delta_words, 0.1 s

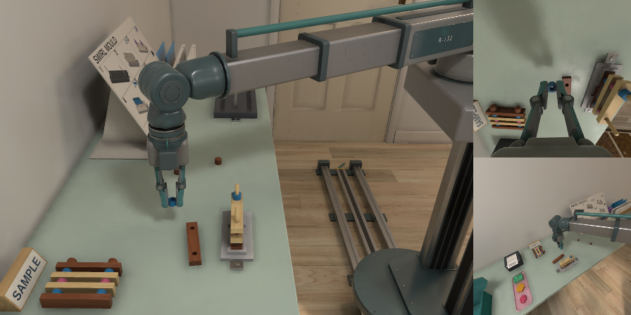R -120 484 676, -1 100 0, 99 1 13, 15. Camera 554, 0 50 86, 100 -1 0

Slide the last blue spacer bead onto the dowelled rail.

R right 41 up 44 near 22 tipaway 0 close 15
